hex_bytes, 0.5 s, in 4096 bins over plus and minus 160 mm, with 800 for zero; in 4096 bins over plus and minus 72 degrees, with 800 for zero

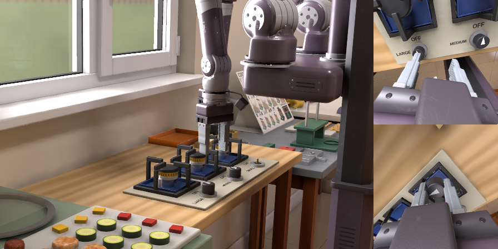R 100 406 1940, 0 100 0, 88 0 47, 32. L 86 388 1559, 1 100 0, 78 -1 63, 57. Base. Camera 514, 1 21 98, 100 -3 0

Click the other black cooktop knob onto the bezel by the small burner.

3F499A6C87FA7FEC08FFF800800800800800800642800800800
